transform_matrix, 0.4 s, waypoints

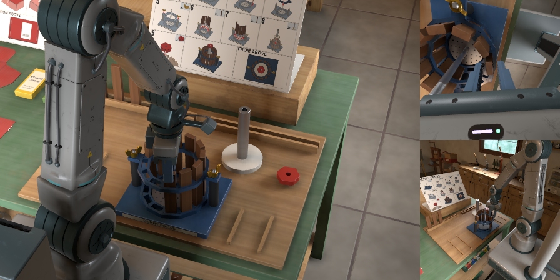R 355 -52 171, 1 1 -100, -97 -26 -1, 26. Base. Camera -614 -482 1186, 71 25 -66, 33 -94 1
matrix: 0.260 -0.966 0.008 0.355 -0.966 -0.260 0.008 -0.052 -0.006 -0.010 -1.000 0.171; gripper: 0.026
base: 0.000 0.000 0.000

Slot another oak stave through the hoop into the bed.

matrix: 0.202 -0.979 0.006 0.393 -0.979 -0.202 0.006 0.040 -0.005 -0.007 -1.000 0.255
